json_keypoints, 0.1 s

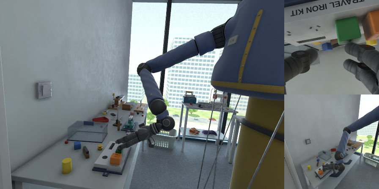R 677 -103 93, 83 -22 -51, 37 90 22, 42, tips 0 -34 177, 15 30 179, -15 31 178. Base. Camera 701 581 464, -16 -98 -15, -99 15 7
{"arm": {"points": [577.1, -76.5, 153.8, 665.4, -131.2, 86.1, 688.7, -74.8, 99.7], "thumb": [0.0, -34.1, 176.8], "index": [15.2, 30.4, 178.8], "middle": [-15.2, 31.4, 177.7]}, "base": [0.0, 0.0, 0.000]}

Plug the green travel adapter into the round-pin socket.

{"arm": {"points": [577.5, -76.8, 150.9, 665.2, -132.6, 83.4, 688.4, -76.5, 95.5], "thumb": [0.0, -33.8, 176.8], "index": [15.2, 28.9, 179.1], "middle": [-15.2, 31.5, 177.6]}}
